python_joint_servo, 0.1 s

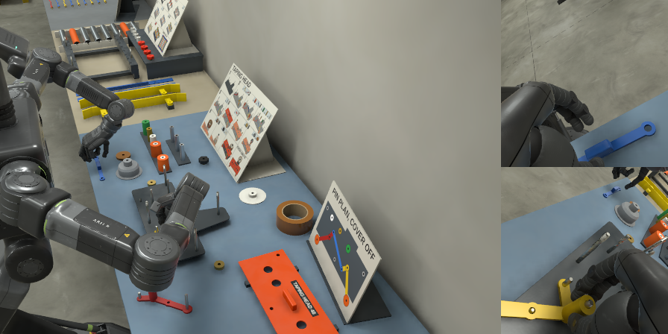R joints 72 46 -86 107 108 -61 -55, 354 -86 68, -4 3 -100, -29 96 4, 11, tips 16 33 124, 25 59 126, 5 59 125, -10 36 60, -22 40 52. L joints 97 75 -121 119 98 -100 -133, 218 398 55, 0 17 -99, 100 0 0, 38, tips 15 -21 124, 24 -73 125, 7 -74 125, -10 -41 66, -21 -39 59. Torso joints 334. Base. Camera 128 -1243 1063, 32 76 -56, 92 -38 1
right.servo_j([1.264, 0.798, -1.496, 1.869, 1.879, -1.056, -0.955])
right.gripper.move(0.011)
right.move_thumb(0.016, 0.033, 0.124)
right.move_index(0.025, 0.059, 0.126)
right.move_middle(0.005, 0.059, 0.125)
right.move_ring(-0.010, 0.036, 0.060)
right.move_little(-0.022, 0.040, 0.052)
left.servo_j([1.693, 1.315, -2.109, 2.085, 1.719, -1.751, -2.323])
left.gripper.move(0.038)
left.move_thumb(0.015, -0.021, 0.124)
left.move_index(0.024, -0.073, 0.125)
left.move_middle(0.007, -0.074, 0.125)
left.move_ring(-0.010, -0.041, 0.066)
left.move_little(-0.021, -0.039, 0.059)
torso.move(0.334)
base.move(0.000, 0.000, 0.000)

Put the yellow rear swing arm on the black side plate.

right.servo_j([1.253, 0.795, -1.499, 1.863, 1.871, -1.050, -0.961])
right.gripper.move(0.000)
right.move_thumb(0.018, 0.059, 0.113)
right.move_index(0.021, 0.045, 0.120)
right.move_middle(0.005, 0.046, 0.119)
right.move_ring(-0.010, 0.037, 0.060)
right.move_little(-0.021, 0.041, 0.053)
left.move_ring(-0.010, -0.040, 0.067)
left.move_little(-0.021, -0.039, 0.060)
